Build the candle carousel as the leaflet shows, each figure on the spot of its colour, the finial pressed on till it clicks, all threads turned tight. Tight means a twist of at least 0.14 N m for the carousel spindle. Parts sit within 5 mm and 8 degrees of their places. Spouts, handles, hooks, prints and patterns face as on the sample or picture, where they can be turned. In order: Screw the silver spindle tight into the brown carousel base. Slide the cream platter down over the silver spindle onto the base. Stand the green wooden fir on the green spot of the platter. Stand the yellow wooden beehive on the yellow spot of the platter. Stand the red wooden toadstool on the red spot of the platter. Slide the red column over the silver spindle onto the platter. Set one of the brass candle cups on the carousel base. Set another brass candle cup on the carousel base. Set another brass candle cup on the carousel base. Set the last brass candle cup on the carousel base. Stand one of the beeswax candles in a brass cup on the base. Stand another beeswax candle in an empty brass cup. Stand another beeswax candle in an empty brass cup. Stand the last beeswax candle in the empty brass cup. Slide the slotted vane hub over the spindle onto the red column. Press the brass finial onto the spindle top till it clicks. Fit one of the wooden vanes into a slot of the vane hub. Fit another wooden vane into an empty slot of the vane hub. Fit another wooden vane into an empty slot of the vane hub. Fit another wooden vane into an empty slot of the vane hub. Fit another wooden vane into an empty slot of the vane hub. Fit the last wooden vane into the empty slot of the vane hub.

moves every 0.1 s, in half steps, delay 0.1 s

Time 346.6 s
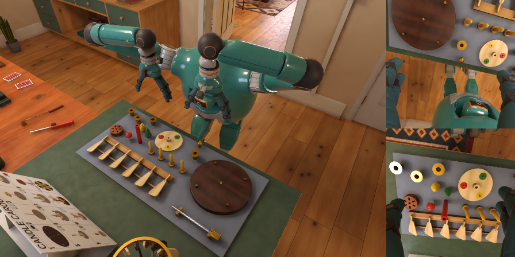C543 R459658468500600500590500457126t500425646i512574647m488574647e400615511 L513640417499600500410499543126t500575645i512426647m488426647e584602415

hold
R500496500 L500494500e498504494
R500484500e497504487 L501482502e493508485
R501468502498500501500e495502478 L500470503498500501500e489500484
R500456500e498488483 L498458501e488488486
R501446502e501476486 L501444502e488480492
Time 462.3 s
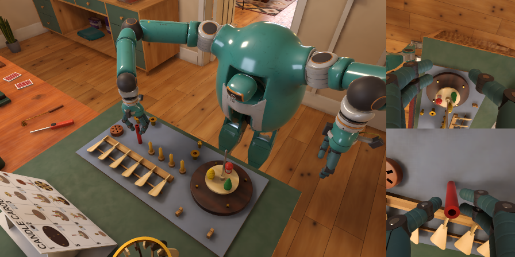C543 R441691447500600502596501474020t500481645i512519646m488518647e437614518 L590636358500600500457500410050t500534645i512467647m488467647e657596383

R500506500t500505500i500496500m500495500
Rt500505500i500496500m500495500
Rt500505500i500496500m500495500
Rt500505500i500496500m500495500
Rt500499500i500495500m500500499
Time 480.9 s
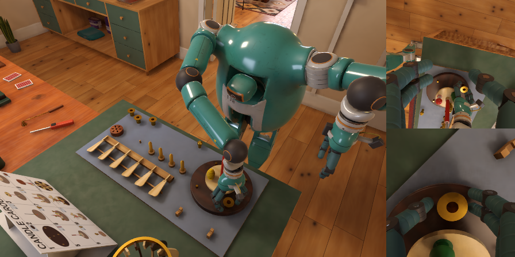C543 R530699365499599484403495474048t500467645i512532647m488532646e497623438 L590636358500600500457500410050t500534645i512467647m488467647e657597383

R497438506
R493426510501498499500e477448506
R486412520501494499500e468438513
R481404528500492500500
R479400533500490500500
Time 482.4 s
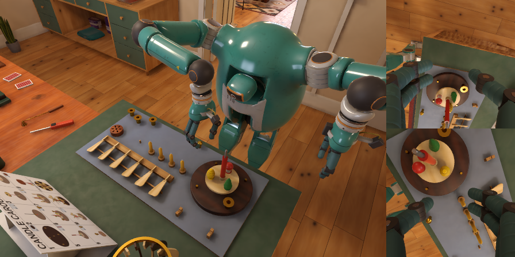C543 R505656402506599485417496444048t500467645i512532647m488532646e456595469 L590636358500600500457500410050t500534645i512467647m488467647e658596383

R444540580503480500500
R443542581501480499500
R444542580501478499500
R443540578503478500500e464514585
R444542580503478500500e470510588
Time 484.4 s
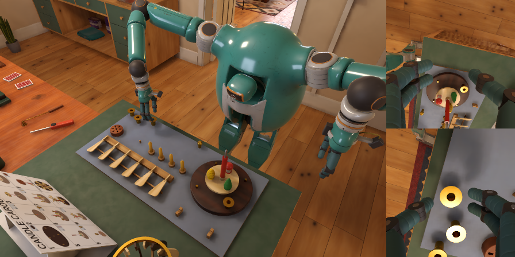C543 R452695478513599496474500404048t500467645i512532647m488532646e444602547 L590636358500600500457500410050t500534645i512467647m488467647e657597383

hold
R500516500501500501500
R500532500503500503500
R500540500
R500540500t500504500i500496500m500496500
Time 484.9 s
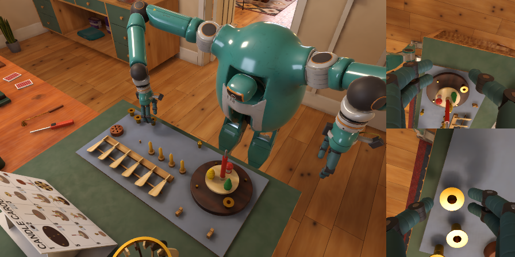C543 R452700478512599498474501403048t500467645i512532647m488532646e443604545 L590636358500600500457500410050t500534645i512467647m488467647e657597383

R500532500t500512500i500488500m500488500
R500522500t500512500i500488500
Rt500502500i500499500m500499500
R500504500t500504499i500496499m500497499
Rt500503500i500496500m500497500
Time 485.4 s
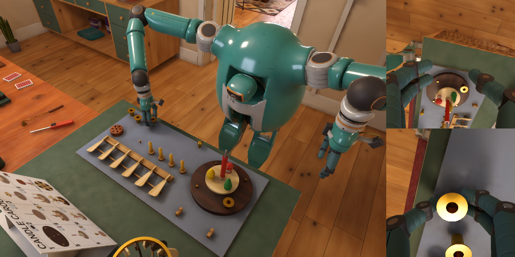C543 R452706478512599497474501403030t500476645i512523647m488524646e442608542 L590636358500600500456500410050t500534645i512467647m488467647e657597383

Rt500505500
Rt500504500i500495500m500496500
Rt500504500i500495500m500496500
Rt500504500i500495500m500496500
Rt500504500i500495500m500496500
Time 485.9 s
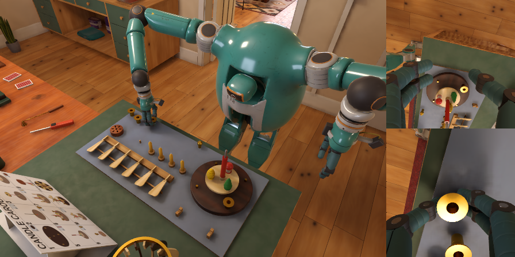C543 R452706478512599497474501403016t500483645i512516647m488518646e442608542 L590636358500600500457500410050t500534645i512467647m488467647e657597383

Rt500504500i500495500m500496500
Rt500501500i500499500m500500501
Rt500504498i500497498m500497499
Rt500508496i500494497m500494497
Rt500511495i500491496m500492496
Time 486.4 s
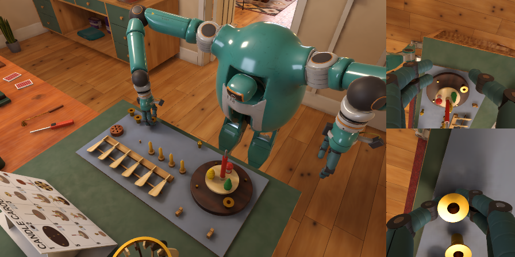C543 R452706478512599497474501403013t500485645i512514647m488516647e442608542 L590636358500600500457500410050t500534645i512467647m488467647e657597383

Ri500492497
Rt500509497
hold
hold
R500492500t500506498i500495499m500495499
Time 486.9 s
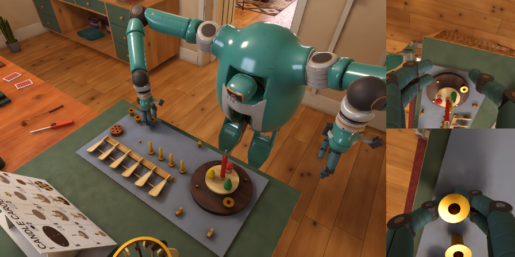C543 R452706478512599497474501403011t500486645i512513646m488515646e442608542 L590636358500600500457500410050t500534645i512467647m488467647e657597383

R503482497
R511468483
R521460464i500494498e496490479
R533462440e487498453
R543470419497500500500
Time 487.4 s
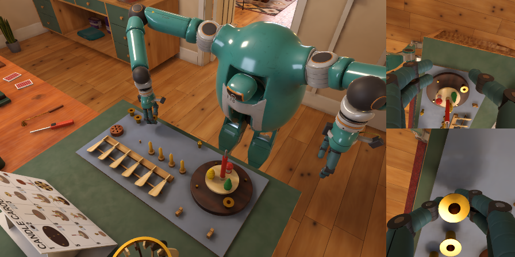C543 R457698470512599497474500404012t500486645i512513647m488516646e441606538 L590636358500600500457499410050t500534645i512467647m488467647e658596383

R549478413
R547470412
R550472415497500500500
R549474413
R549474413497500500500e502504409
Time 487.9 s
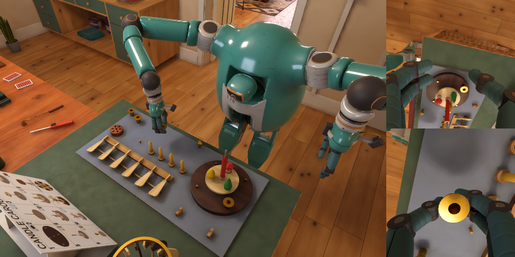C543 R470691446512599495474498404012t500486645i512513647m488516646e437610515 L590636358500600500457500410050t500534645i512467647m488467647e657597383

R549474413497500500500e509500408
R549474413497500500500e513500409
R549472413497500500500
R549474413497500500500
R547474412494500500500
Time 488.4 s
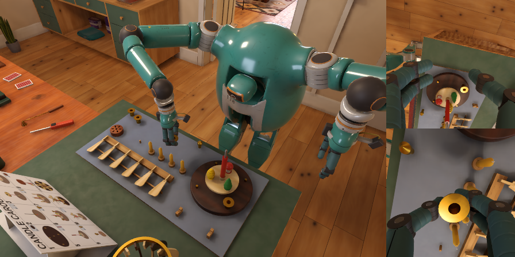C543 R482685424512599493474496404012t500486645i512513647m488516646e440611495 L590637358500600500456500410050t500534645i512467647m488467647e657597383

R550484412
R550496412497500500500
R549516413497500500500e549514416
R546532416e553520423
R542540420496500501500t500507497i500493497m500493497
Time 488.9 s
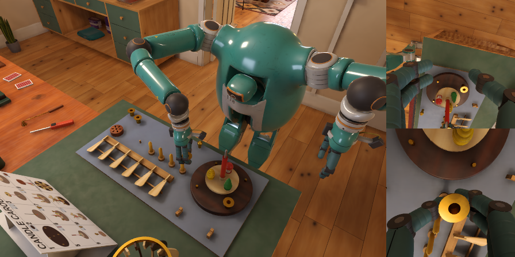C543 R497685397512599491474494404012t500486645i512513647m488516646e454614467 L590636358500600500457500410050t500534645i512467647m488467647e657597383

R537542430t500508497i500492497m500492497
R528540452497500500500t500509496
R515530473
R506516489
hold
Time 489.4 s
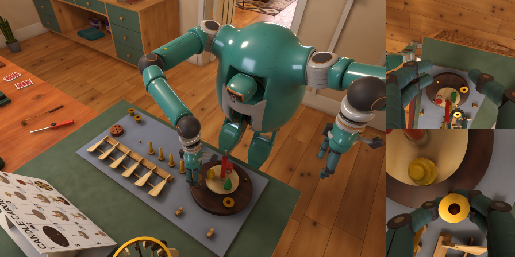C543 R503694385511599489474492404011t500486645i512513646m488515646e463621457 L590636358500600500457500410050t500534645i512467647m488467647e657597383

hold
hold
R499510501497500500500
R500520503496500501500
R501522501
R501518501499500501500
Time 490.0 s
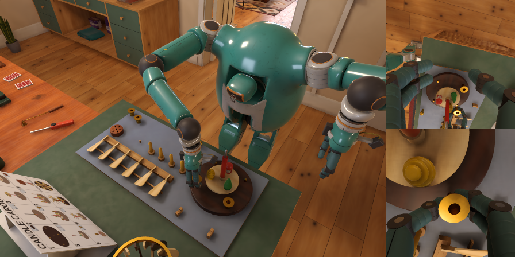C543 R503697386511599487474490404011t500486645i512513646m488515646e463623457 L590636358500600500457500410050t500534645i512467647m488467647e657597383

R500516500
R500516500
R500516500
R500514500
R500508500
